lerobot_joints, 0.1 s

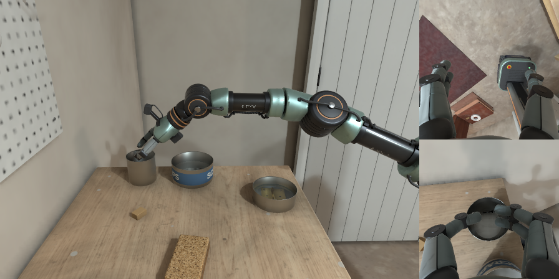R joints -37 123 33 -54 45 -80, 507 -886 90, 42 -61 -67, -79 -61 7, 20, tips 0 -21 130, 12 17 131, -12 16 131. L joints -5 143 116 -41 64 -73, 411 361 -4, 0 0 -100, 0 -100 0, 126, tips 0 75 145, 12 -74 147, -12 -74 147. Torso joints 425. Camera 900 -222 446, -66 -64 -39, -70 72 0
{"right_j1.pos": -36.5, "right_j2.pos": 122.9, "right_j3.pos": 33.5, "right_j4.pos": -54.1, "right_j5.pos": 45.3, "right_j6.pos": -79.7, "right_grip.pos": 16, "right_thumb_x.pos": 0.0, "right_thumb_y.pos": -20.9, "right_thumb_z.pos": 130.1, "right_index_x.pos": 11.5, "right_index_y.pos": 16.6, "right_index_z.pos": 131.1, "right_middle_x.pos": -11.5, "right_middle_y.pos": 16.4, "right_middle_z.pos": 130.6, "left_j1.pos": -5.0, "left_j2.pos": 143.3, "left_j3.pos": 116.3, "left_j4.pos": -41.4, "left_j5.pos": 64.4, "left_j6.pos": -72.9, "left_grip.pos": 100, "left_thumb_x.pos": 0.0, "left_thumb_y.pos": 75.1, "left_thumb_z.pos": 145.4, "left_index_x.pos": 11.5, "left_index_y.pos": -74.1, "left_index_z.pos": 146.5, "left_middle_x.pos": -11.5, "left_middle_y.pos": -74.1, "left_middle_z.pos": 146.5, "t1.pos": 424.5}

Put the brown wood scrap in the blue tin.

{"right_j1.pos": -36.5, "right_j2.pos": 123.7, "right_j3.pos": 33.1, "right_j4.pos": -54.7, "right_j5.pos": 46.2, "right_j6.pos": -78.9, "right_grip.pos": 33, "right_thumb_x.pos": 0.0, "right_thumb_y.pos": -30.2, "right_thumb_z.pos": 130.3, "right_index_x.pos": 11.5, "right_index_y.pos": 28.6, "right_index_z.pos": 130.1, "right_middle_x.pos": -11.5, "right_middle_y.pos": 29.4, "right_middle_z.pos": 130.6, "left_j1.pos": -5.0, "left_j2.pos": 143.2, "left_j3.pos": 116.3, "left_j4.pos": -41.4, "left_j5.pos": 64.4, "left_j6.pos": -72.9, "left_grip.pos": 100, "left_thumb_x.pos": 0.0, "left_thumb_y.pos": 75.1, "left_thumb_z.pos": 145.4, "left_index_x.pos": 11.5, "left_index_y.pos": -74.1, "left_index_z.pos": 146.5, "left_middle_x.pos": -11.5, "left_middle_y.pos": -74.1, "left_middle_z.pos": 146.5, "t1.pos": 424.5}
